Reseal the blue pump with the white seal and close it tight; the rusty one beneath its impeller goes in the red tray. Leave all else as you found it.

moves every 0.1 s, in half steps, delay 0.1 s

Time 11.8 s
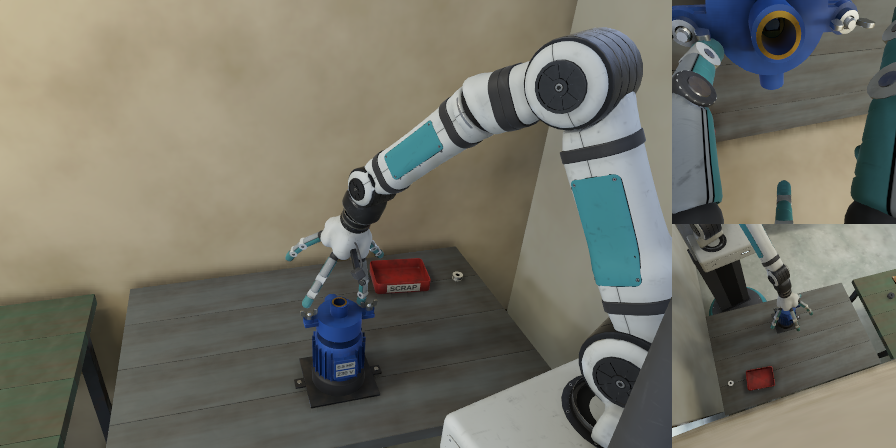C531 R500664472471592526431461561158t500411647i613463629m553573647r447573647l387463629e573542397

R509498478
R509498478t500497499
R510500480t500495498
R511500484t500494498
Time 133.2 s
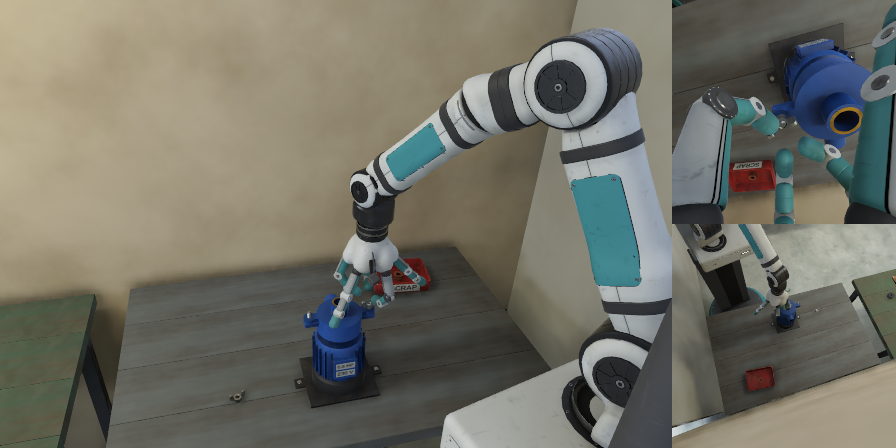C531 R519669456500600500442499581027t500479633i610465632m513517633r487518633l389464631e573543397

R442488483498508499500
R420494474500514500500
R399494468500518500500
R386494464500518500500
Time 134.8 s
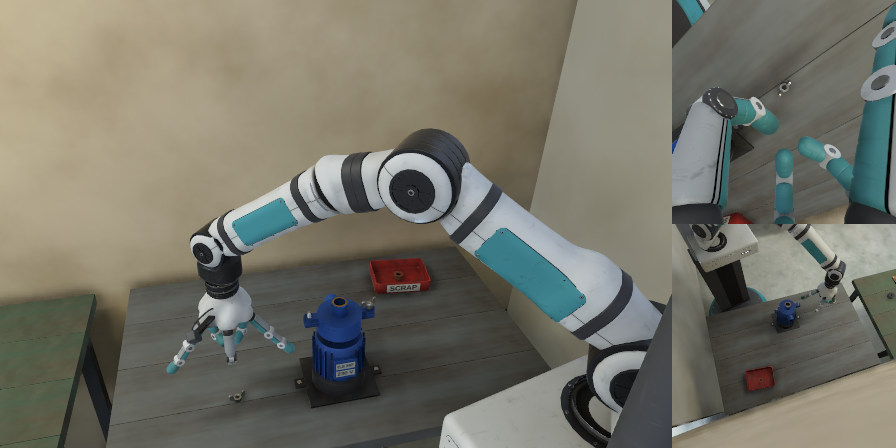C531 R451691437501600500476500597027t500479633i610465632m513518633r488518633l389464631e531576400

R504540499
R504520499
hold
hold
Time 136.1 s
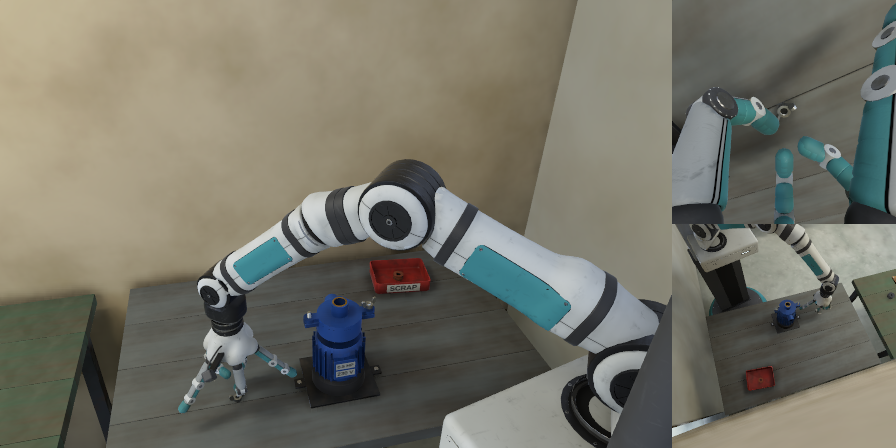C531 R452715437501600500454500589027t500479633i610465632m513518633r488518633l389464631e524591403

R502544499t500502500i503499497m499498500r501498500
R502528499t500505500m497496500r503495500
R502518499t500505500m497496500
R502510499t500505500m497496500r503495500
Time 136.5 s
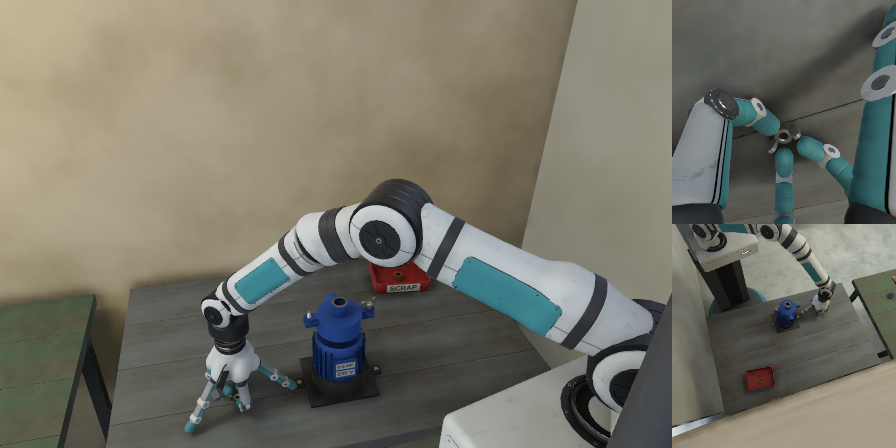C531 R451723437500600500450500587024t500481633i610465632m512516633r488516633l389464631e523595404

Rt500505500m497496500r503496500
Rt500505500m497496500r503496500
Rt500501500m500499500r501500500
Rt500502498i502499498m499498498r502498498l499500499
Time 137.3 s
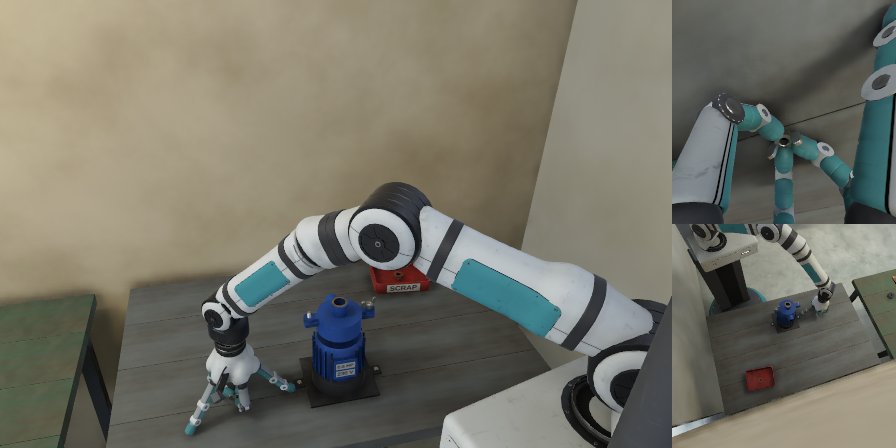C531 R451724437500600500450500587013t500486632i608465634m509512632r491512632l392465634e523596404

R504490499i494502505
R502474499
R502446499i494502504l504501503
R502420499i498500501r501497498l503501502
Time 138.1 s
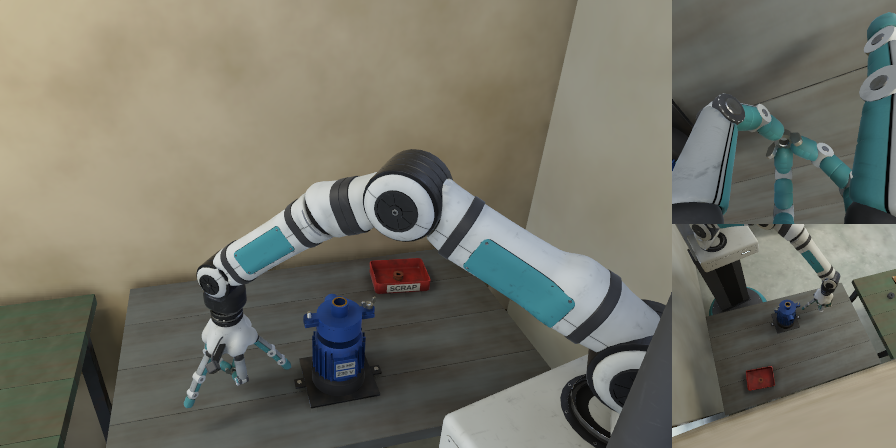C531 R451701437499600500450500587013t500486632i601467639m508512632r491512632l399467639e528580401

R519370506501508498500l504501502
R535384510500516500500
R561414518500530500500
R586444528498542499500i499500500l503501502
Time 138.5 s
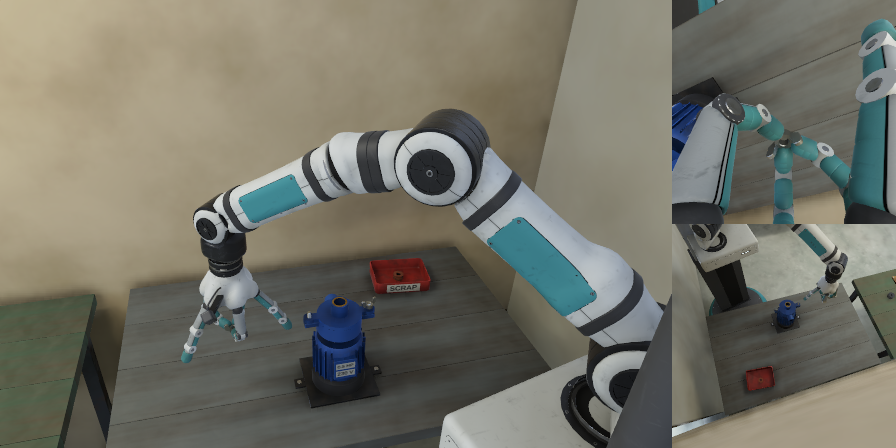C531 R456672439499600500458499591013t500486632i598468641m508512633r491512632l404468641e541562398

R607474534498552499500
R616492537500556500500
R605502531501552498500i497501501m499497498
R584504525501542498500
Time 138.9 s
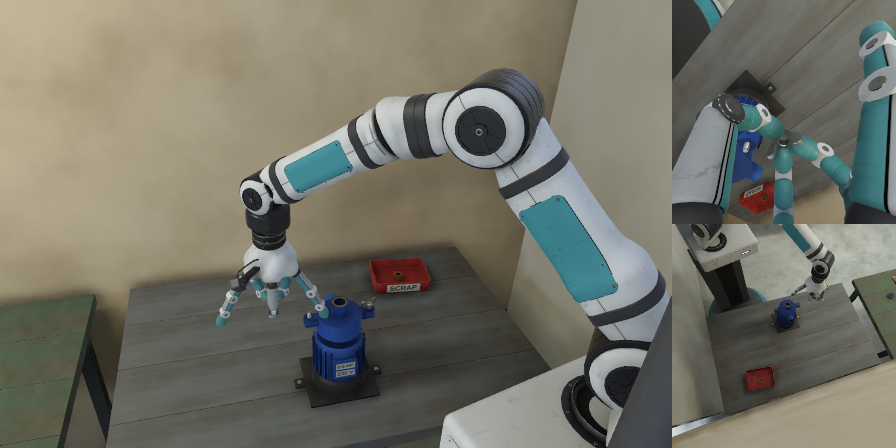C531 R478667446499600500495500600013t500486632i597469641m508512633r491512632l406469643e554552398

R556504517501528498500
R535500510500516500500
R518498503500508500500
R508498500
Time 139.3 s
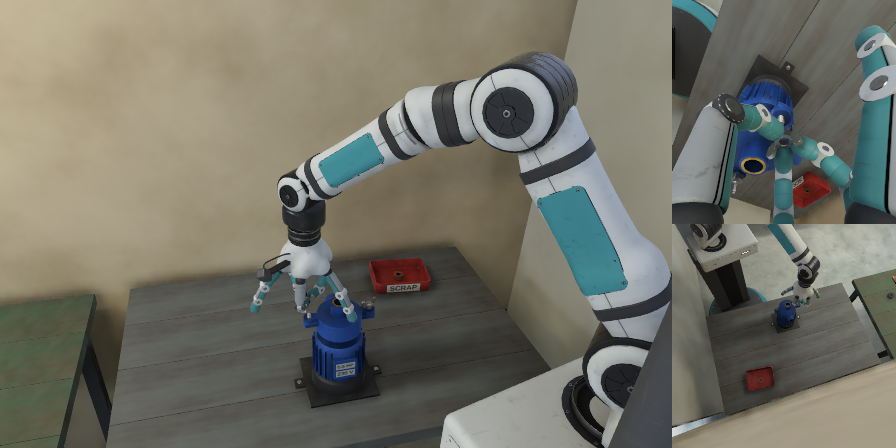C531 R488668449500600500513500599013t500486632i594470643m509512632r491512632l406469643e558550398

hold
hold
R502508499
R502518499
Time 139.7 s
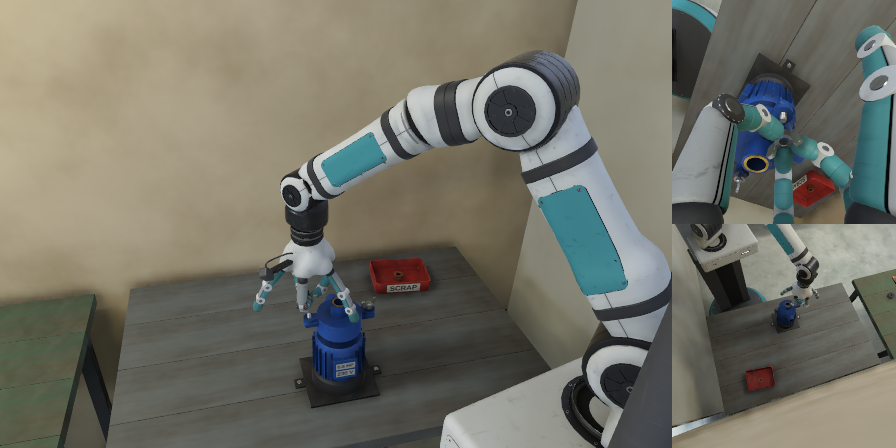C531 R489668449500600500514500599013t500486632i594470643m509512632r491512632l406469643e558549398

R502526499
R502528499
R502524499
R502516499
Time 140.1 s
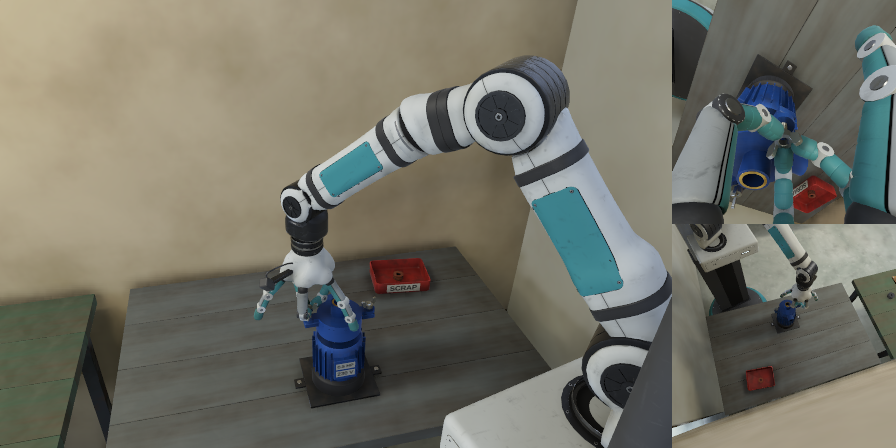C531 R489674449500600500514500599013t500486632i594470643m509512632r491512632l406469643e556551400

R502512499
R502512499
hold
R502500501
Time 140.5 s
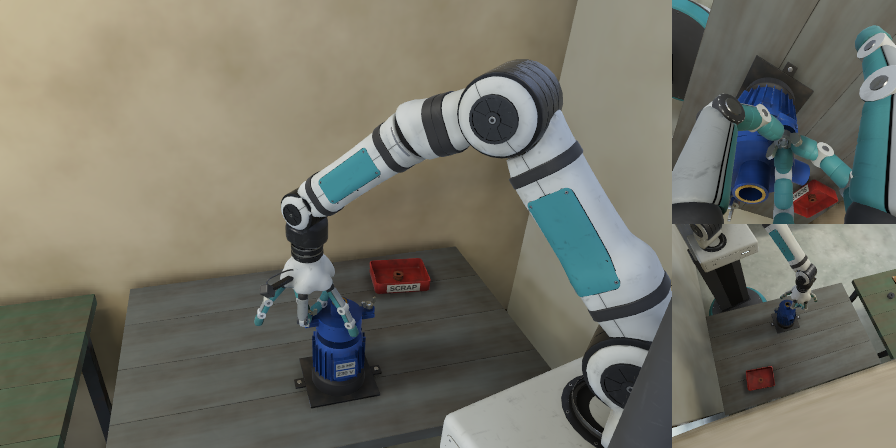C531 R489677449500600500514500599013t500486632i594470643m509512632r491512632l406469643e555553401

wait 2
Rt500502498m499499499r502499499
Rt500501500r501500500
Rt500499500m501500500r500501500
Rm501501500
Rt500499500r499501500
Rt500499500m501501500
Rt500497500m502503500r498503500
Rt500494500i506498496m503504501r497504500l494498496
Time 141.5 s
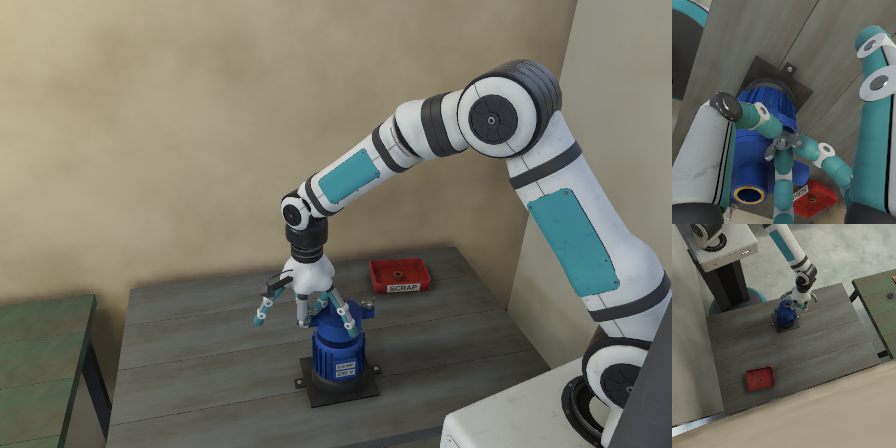C531 R489677449500600500514500599016t500483633i594470643m509513632r490513632l406469643e555553401

Ri511497493l488496492
Rt500497500i511496493m502503500l487496491
Ri513496491m501502500l488496491
Ri510497493r500501500l491497493
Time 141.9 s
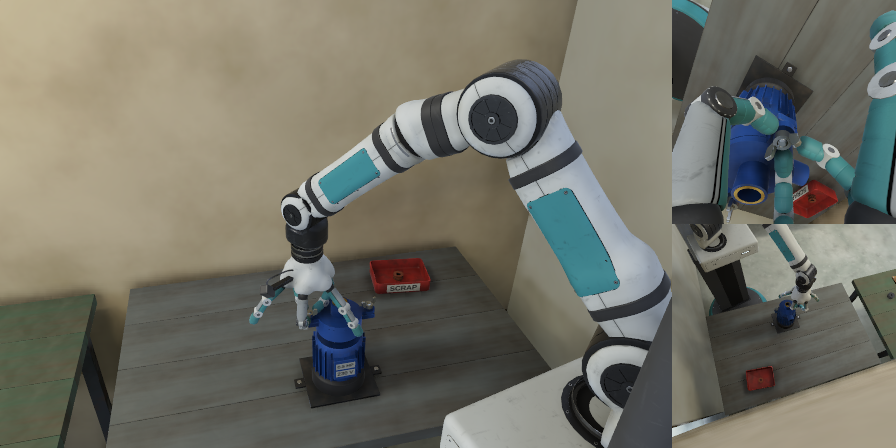C531 R489677449500600500514500599026t500478633i604466636m512517632r487517632l395466636e555553401

R502496499t500499500m501502500r499502500
R502488499t500495500i503499497m503504500r497505500l497499497
R502478499t500492500m505507500r495507500
R502468499t500490502m506509502r494509502l498500498
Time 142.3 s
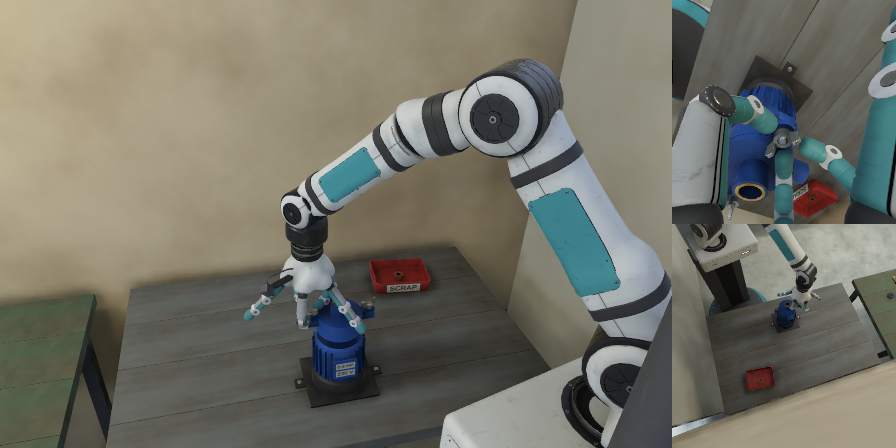C531 R489676449500600500514500599032t500475633i612464630m514519632r486519632l389464631e555552401

R502464499t500489506m507509506r493509506l496499497
R504462499t500489510m507510510r493510510
R502462501t500489512m506508511r494508511l498499497
R502464501500496500500t500489508m507509509r493509509l499500499
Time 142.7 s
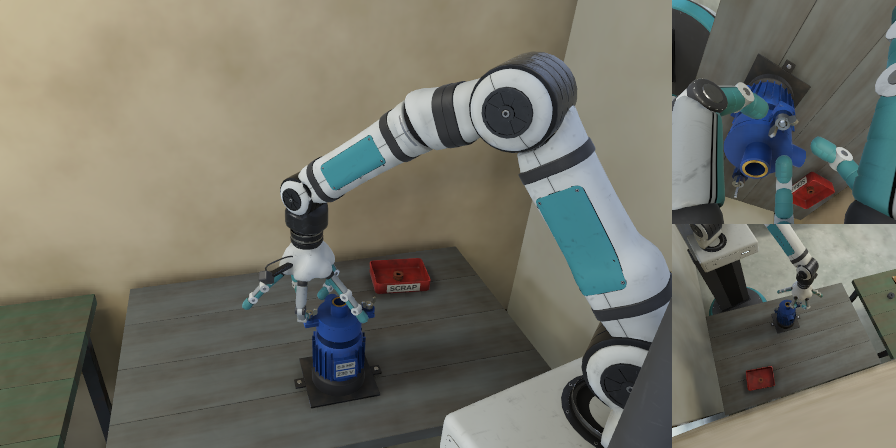C531 R489668449500600500514500599064t500460643i612464629m523532642r477532642l387463629e558549398

R499466502501492502500t500489504m507509505r493509505
R495472503503486503500t500489501m507509502r493510502
R493478504507480506500t500489500m507510500r493510500
R490482505508476507500t500489500m507510500r493510500
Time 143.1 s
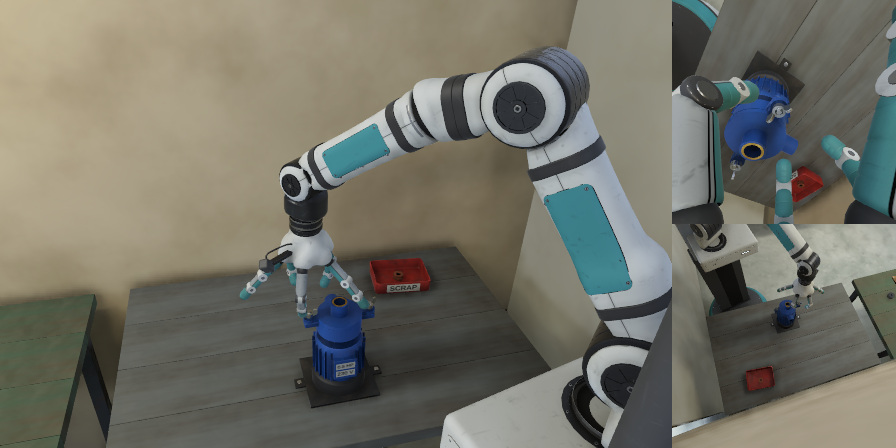C531 R488662450498600502506498600087t500448647i612464629m530541647r470541647l387463629e560548397

R490486505508474507500t500489500m507510500r493510500
R488490507508472507500t500489500m507510500r493510500
R488490507510472507500t500488500m507510500r493510500
R488488507510472507500t500488500m507510500r493509500
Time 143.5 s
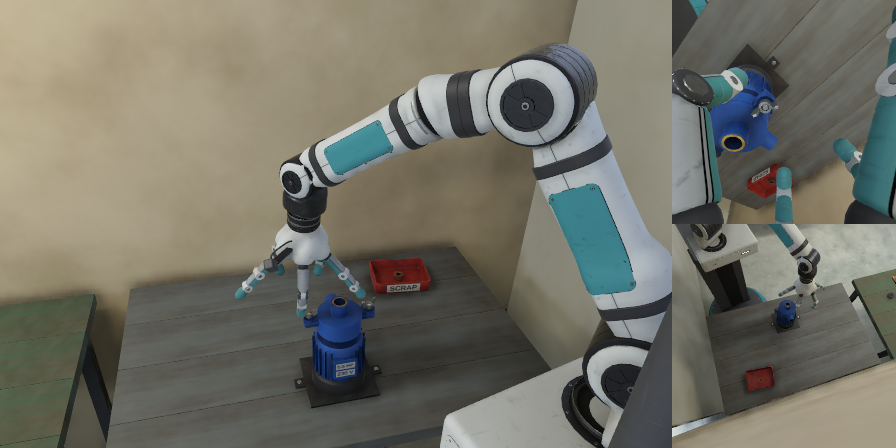C531 R484660452491599508484491598119t500433647i612464629m539554647r460555647l387464629e562546395

R488488507510472507500t500488500m507510500r493509500
R488488507511472505500t500489500m507509500r493509500
R488490507513474506500t500489500m507509500r493510500
R488490507513474506500t500489500m507509500r493510500
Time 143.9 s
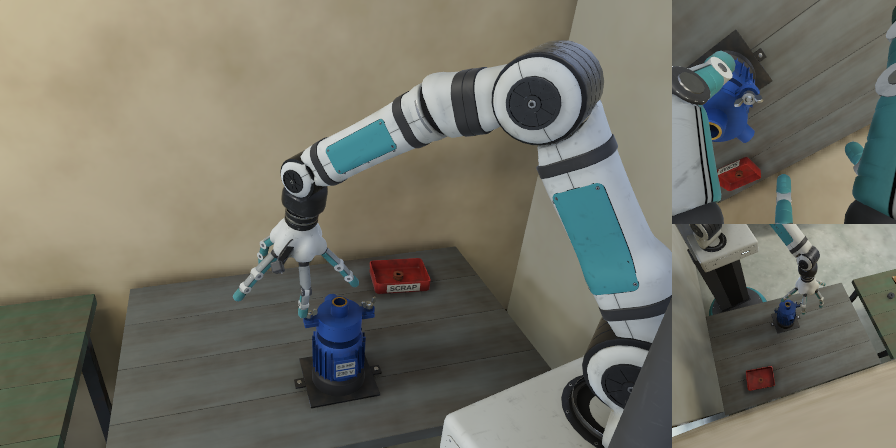C531 R481658454486598513467483593144t500419647i612464629m547565647r453564647l387464629e563546394

R488490507513472504500
R488490507513472504500
R489490507513474504500
R489488507513474504500
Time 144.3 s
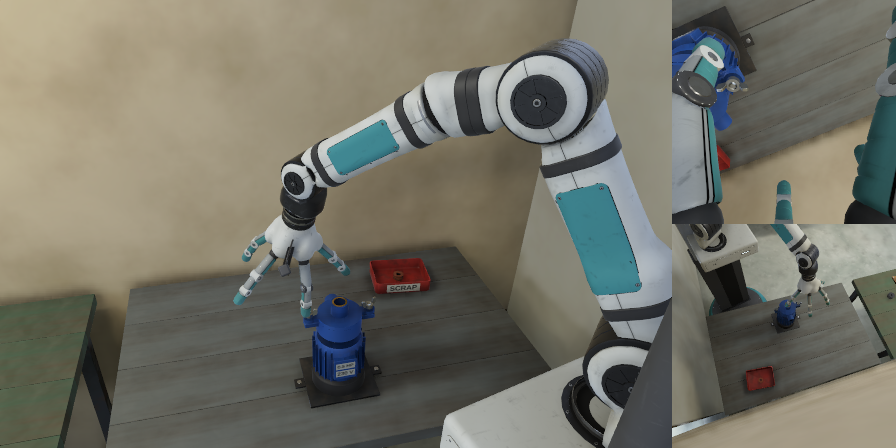C531 R477656456479596519448472581158t500410647i612464629m553573647r447573647l387464629e564545393

R488488507513474504500
R488488507514474502500
R489492507514476502500
R493502504512482502500
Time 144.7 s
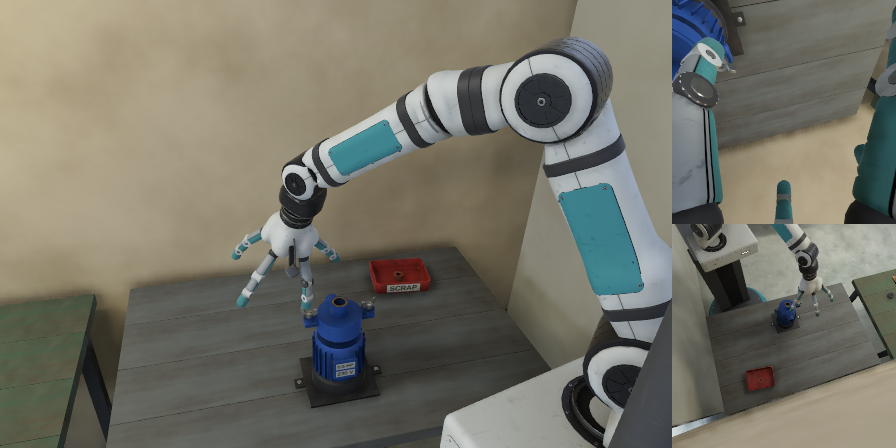C531 R474654457474594524436465568158t500410647i612464629m553572647r447573647l387464629e564544393

R497518503508488502500
R500534500504494501500
R502542501
R502536499
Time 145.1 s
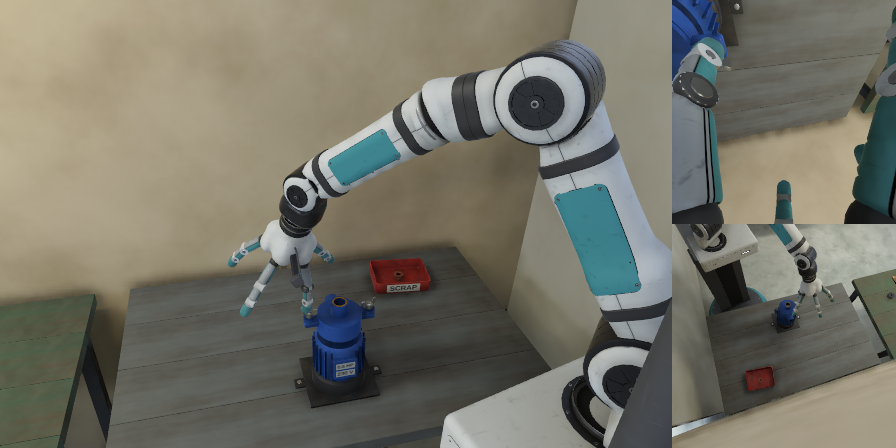C531 R473659458471592526431461561158t500410647i612464629m553572647r447573647l387464629e563545393

R502524499
R502510499
hold
R504498499
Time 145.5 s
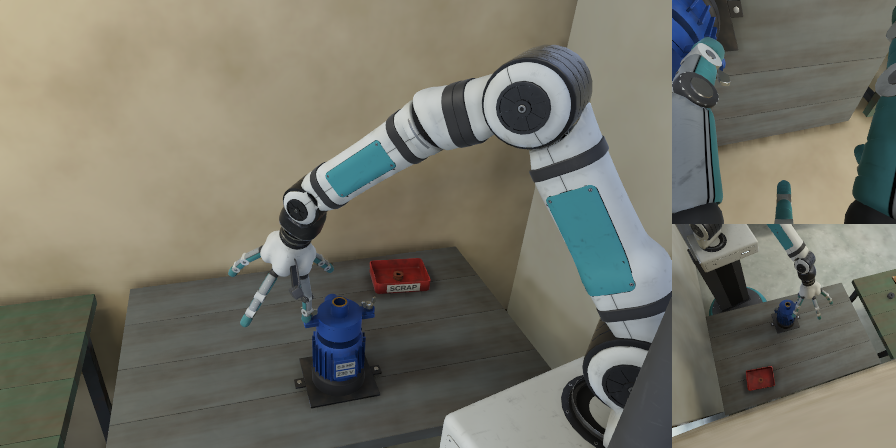C531 R473664458471592526431461561158t500410647i612464629m553572647r447573647l387464629e560547395

hold
hold
R497498503
R491498508
R486498512
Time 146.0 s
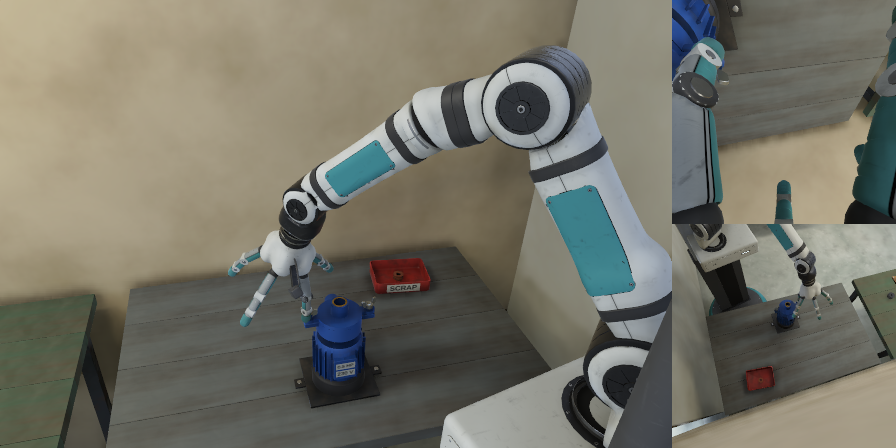C531 R472664459471592526431461561158t500410647i612464629m553572647r447573647l387464629e560547395

R487496517
R493498523
R502498528
R514496529t500501500
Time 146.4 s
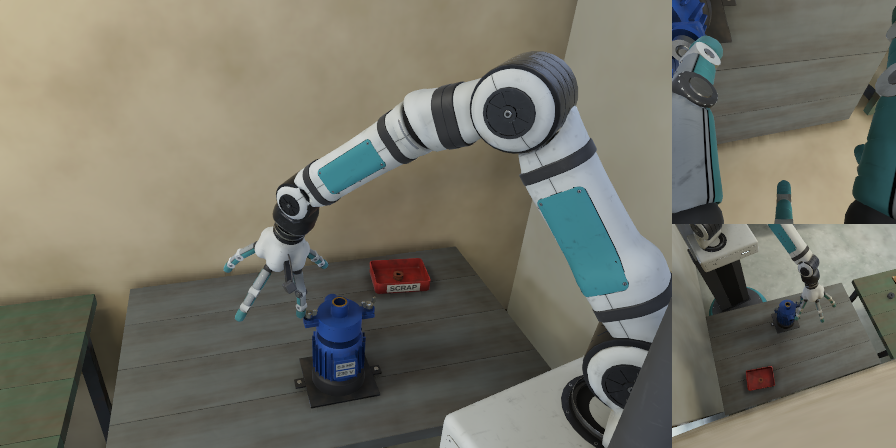C531 R470664463471592526431461562158t500409646i612464629m553572647r447573647l387464629e557550398

R525496528t500502500
R534498520
R536498506
R532498491
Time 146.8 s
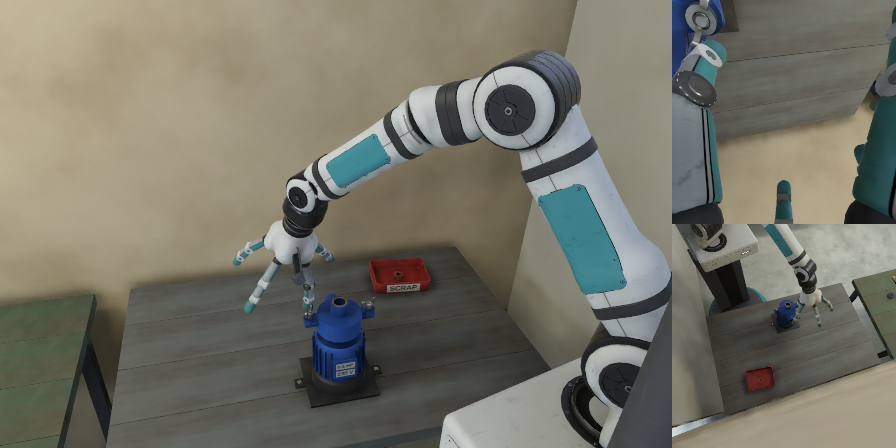C531 R474664468471592526432461562158t500413647i612464629m553572647r447573647l387464629e559549399

R523498478t500497499
R511498470t500496499
R498498466
R484498468t500495498
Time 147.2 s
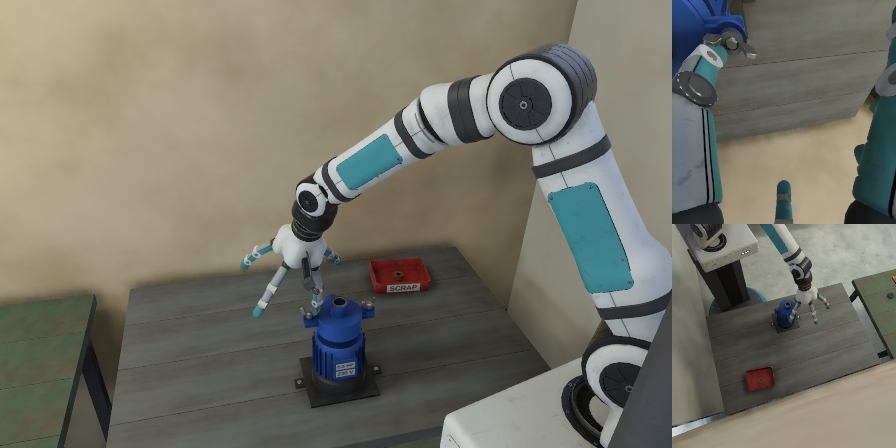C531 R478664463471592526431461561158t500411647i612464629m553572647r447573647l387464629e562547396

R471498471
R465498483
R468498497
R476498512t500504502
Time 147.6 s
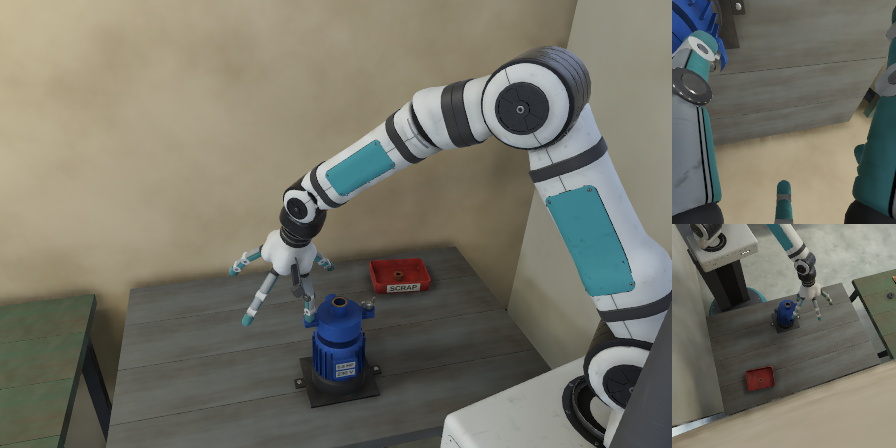C531 R472664459472592526430462561158t500405644i612464629m553572647r447573647l387464629e560548396

R487496523t500506503
R501496532t500507503
R513496533t500508503
R525498528t500507503
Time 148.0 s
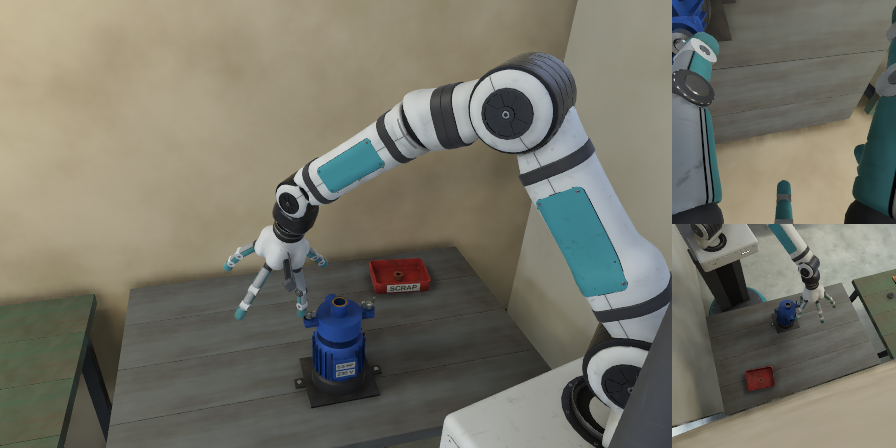C531 R470664464471592526431461562158t500408646i612464629m553572647r447573647l387464629e557550398

R533498522
R535498508
R533498495
R524498482t500496499
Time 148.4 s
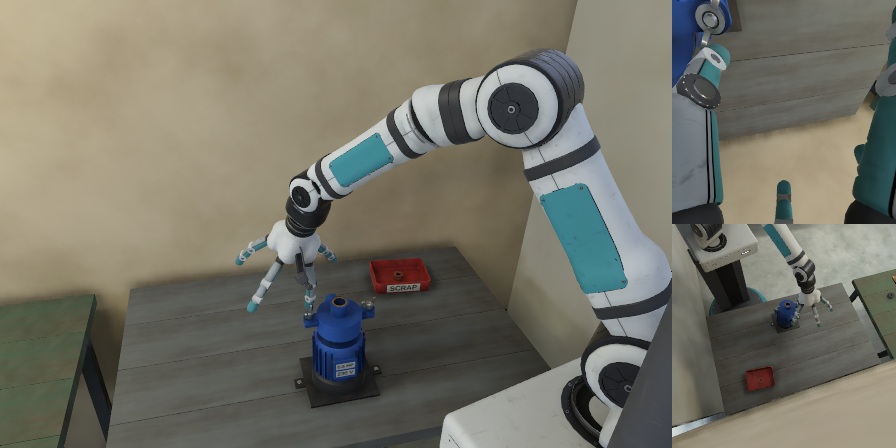C531 R475664468471592526432461562158t500415649i612464629m553572647r447573647l387464629e560549399

R514498473t500495498
R500498466t500494497
R487498465t500494497
R476498470t500494497
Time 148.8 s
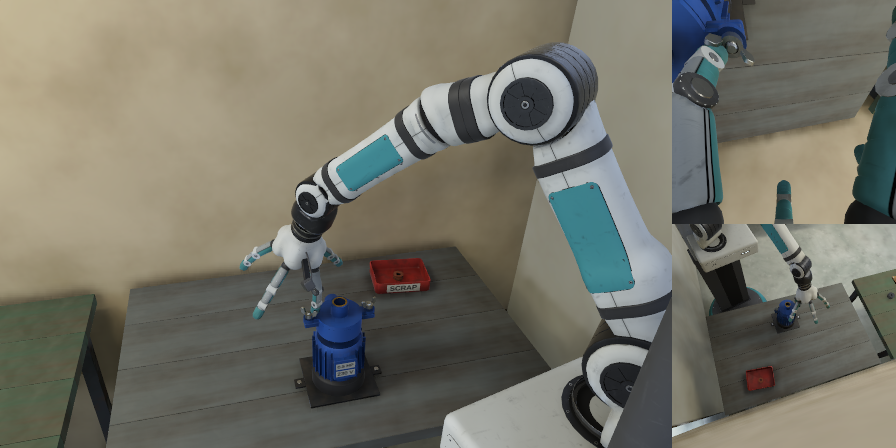C531 R477664463471592526431461561158t500412647i612464629m553572647r447573647l387464629e562547397

R468502476
R467500492
R473498507
R484496520t500504502
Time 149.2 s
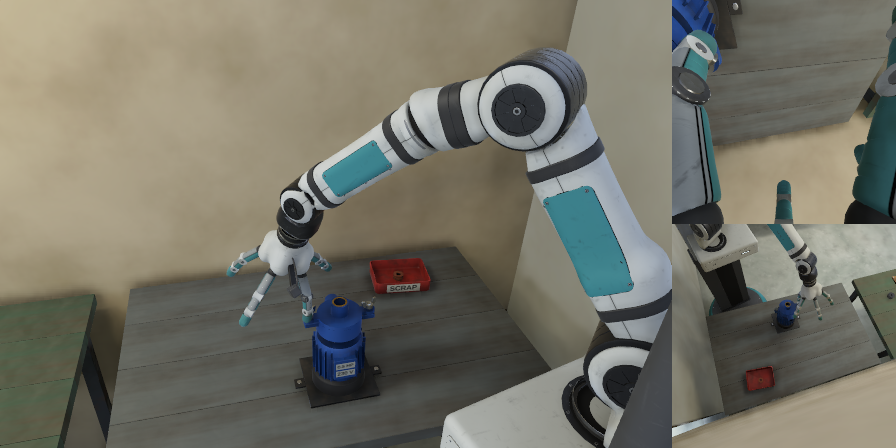C531 R471664459471592526431461561158t500404644i612464629m553572647r447573647l387464629e559548396

R496496528t500506503
R509496532t500507504
R520498531t500508504
R532498524
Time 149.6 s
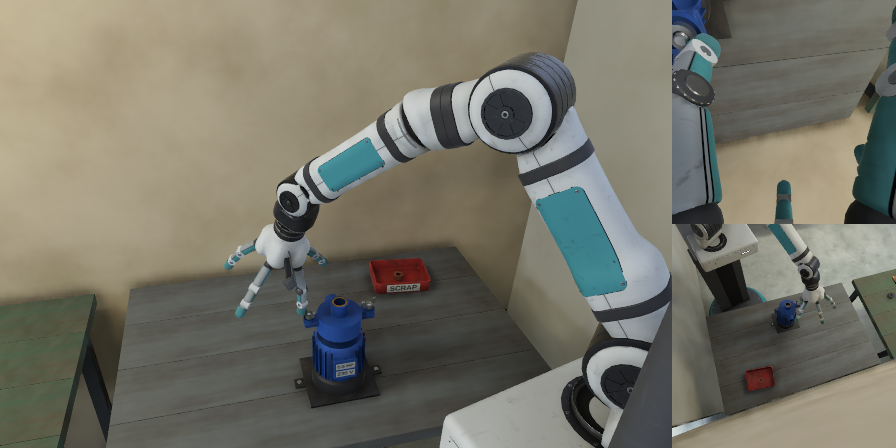C531 R470664465471592526432461562158t500408646i612464629m553572647r447573647l387464629e557550398

R537498515t500503501
R534498498
R527498485t500498499
R516498474t500496498
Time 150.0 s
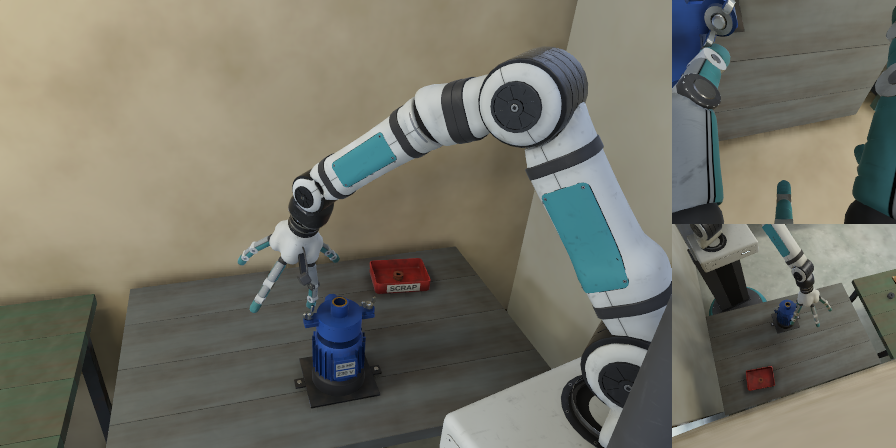C531 R476664467471592526432461561158t500416649i612464629m553572647r447573647l387464629e560548399

R503498468t500494498
R489498466t500494497
R479498467t500494498
R472500475t500495498
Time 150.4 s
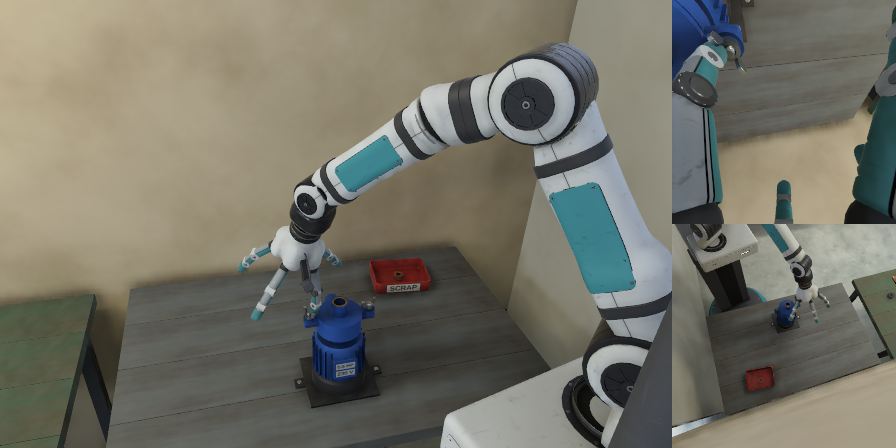C531 R477664462471592526430461560158t500412647i612464629m553572647r447573647l387464629e562547396

R469502485t500496499
R476500497t500501500
R484496506t500503501
R491496510t500505502
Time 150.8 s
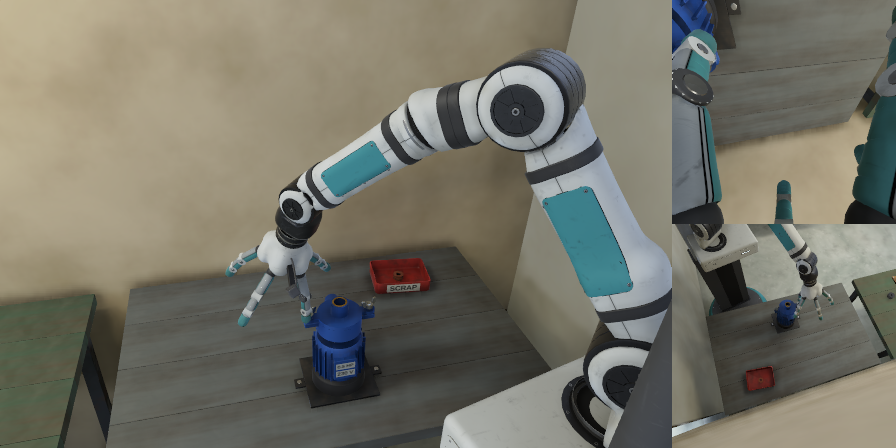C531 R471664459471592526431461561158t500404644i612464629m553572647r447573647l387464629e559548396

R494496513t500506502
R498496514t500507503
R500498513t500508503
R504498514t500507503
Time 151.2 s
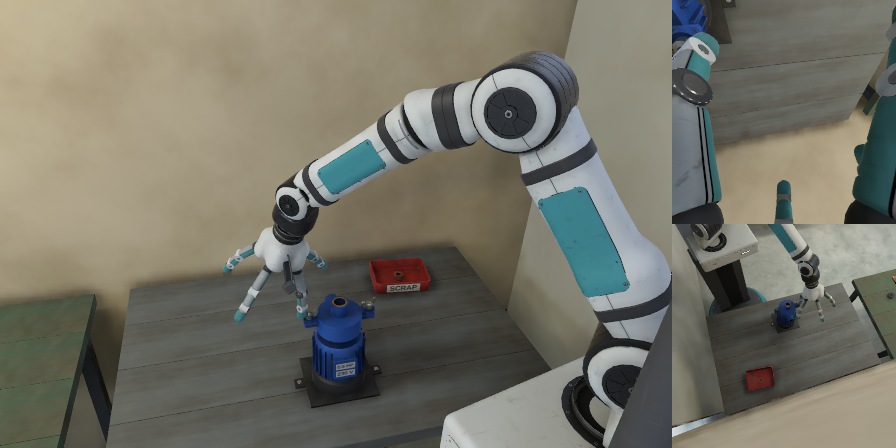C531 R470664462471592526431461561158t500407645i612464629m553572647r447573647l387464629e558549397

R508496515t500507503
R512496516t500507503
R512498516t500507503
R516498517
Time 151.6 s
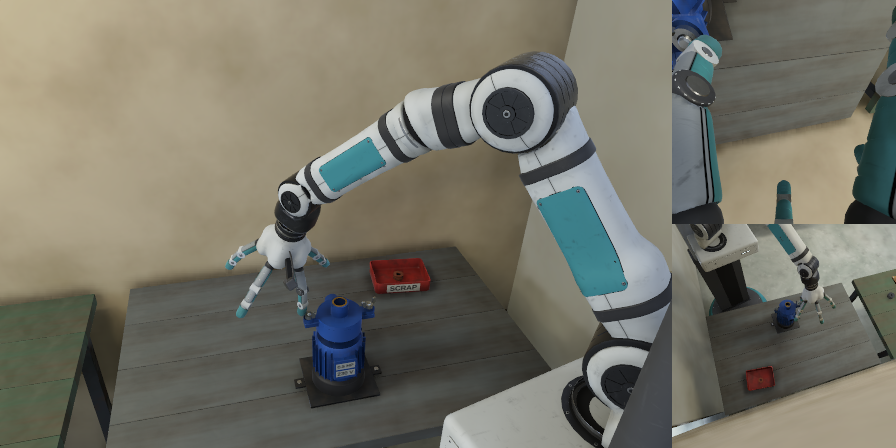C531 R470664464471592526432461563158t500408646i612464629m553572647r447573647l387464629e558550398

R520498518t500508503
R520498516
R522498517t500508502
R523498515
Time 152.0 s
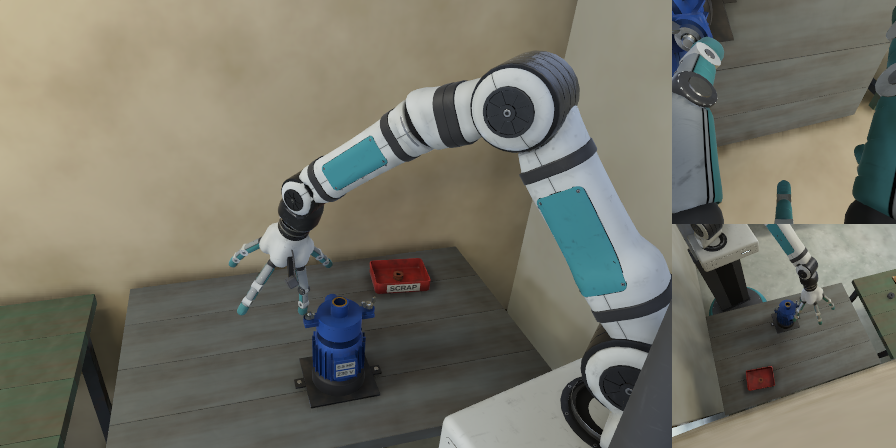C531 R472664465471592525435461565158t500410647i612464629m553572647r447573647l387464629e558549399

R525498516
R524498518t500505502
R524498518t500504501
Rt500503501
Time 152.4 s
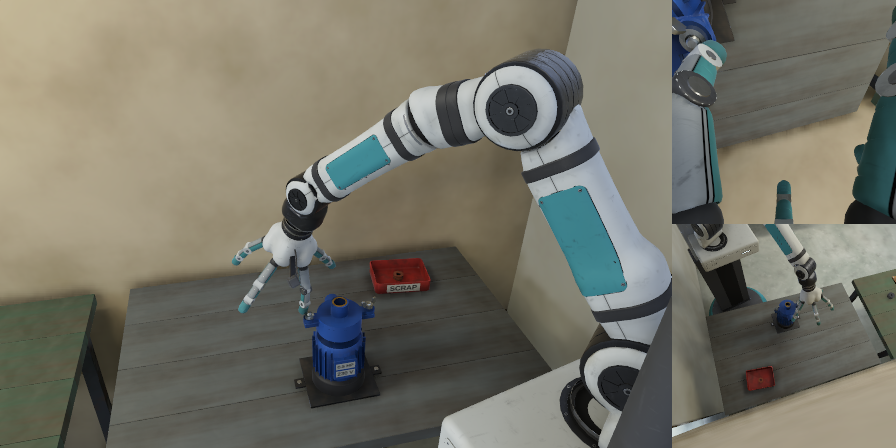C531 R473664465470592526438461568158t500413647i612464629m553572647r447573647l387464629e560549399

Rt500502501
hold
Rt500501501
Rt500501500
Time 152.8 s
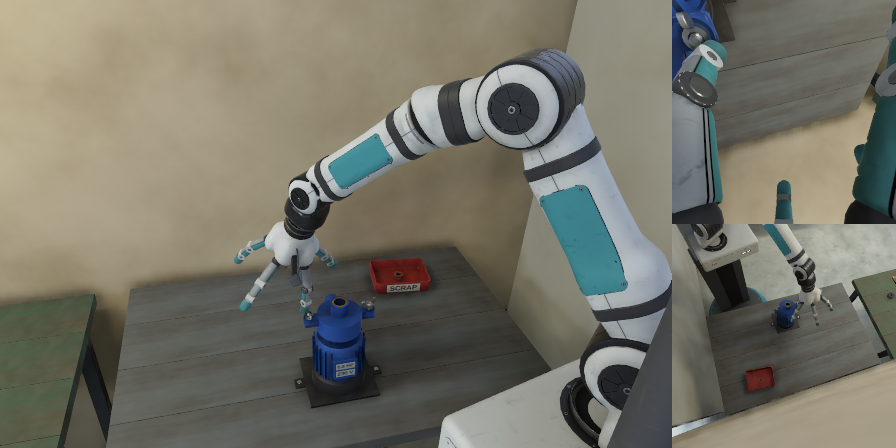C531 R474664466469592526438460568158t500412648i612464629m553572647r447573647l387464629e560549399

hold
Rt500500499
hold
Rt500499500
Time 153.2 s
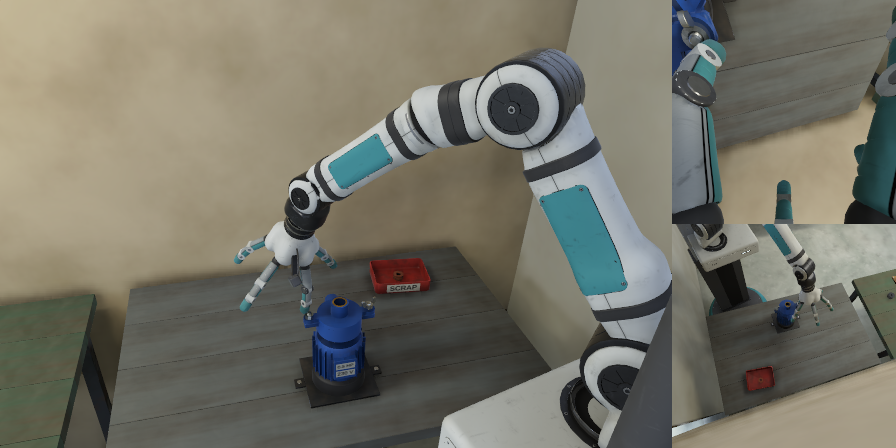C531 R473664466469592526438460568158t500412647i612464629m553572647r447573647l387464629e560549399

R510500509
R500500506t500499500
R491498502
R484492497
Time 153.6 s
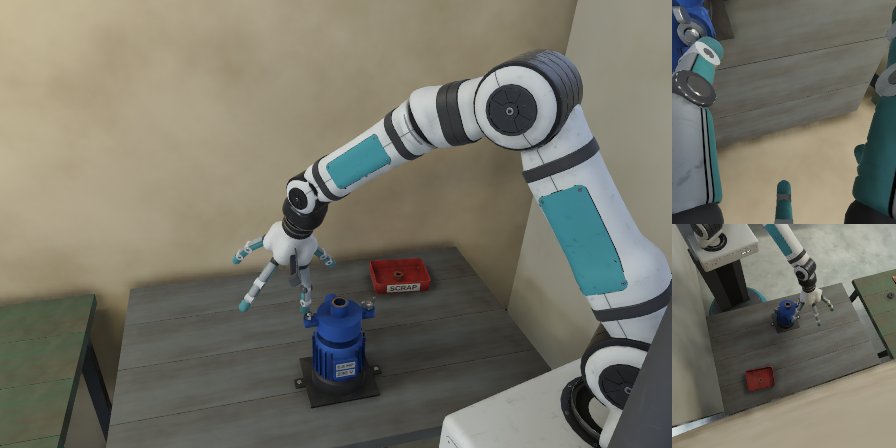C531 R473664466470592526437461567158t500409646i612464629m553572647r447573647l387464629e559549399

R488474499
R497460497
R512460495
R526470495
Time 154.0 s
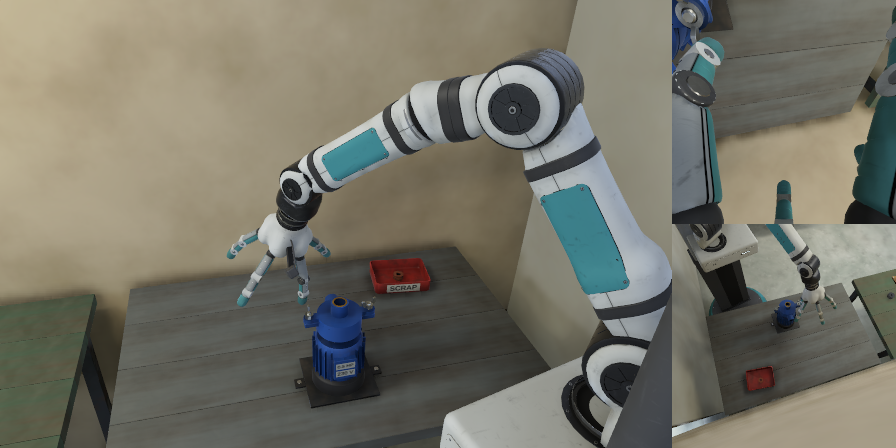C531 R471659466471592526432461562158t500410647i612464629m553572647r447573647l387464629e559549398

R551484498
R573494501
R594498501
R602498501
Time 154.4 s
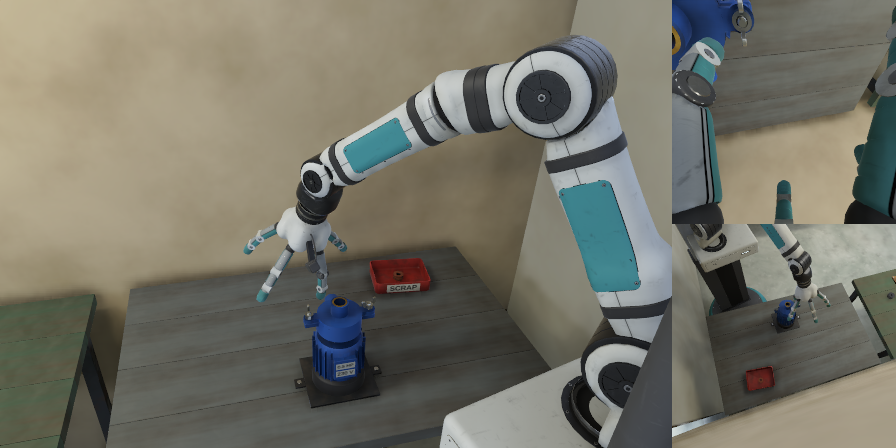C531 R482656466471592526431461561158t500410647i612464629m553572647r447573647l387464629e566544395

R600498501
R592498500
R571504500
R550510500
